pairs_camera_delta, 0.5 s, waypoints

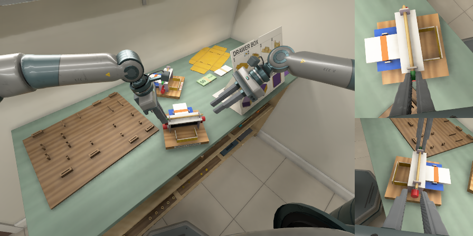R 151 -44 631, -70 55 46, -17 -75 64, 28. L -55 4 643, 31 58 76, 17 75 -64, 9. Base. Camera 580, 0 -65 -76

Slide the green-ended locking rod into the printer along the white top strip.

R: position x=+0 y=+0 z=+0 rotation rx=-0.1 ry=+0.2 rz=-0.1 | L: position x=+2 y=+0 z=+0 rotation rx=+0.1 ry=-0.1 rz=-0.1 grip=+15 | base forward=+0 left=+0 turn_left=+0.0
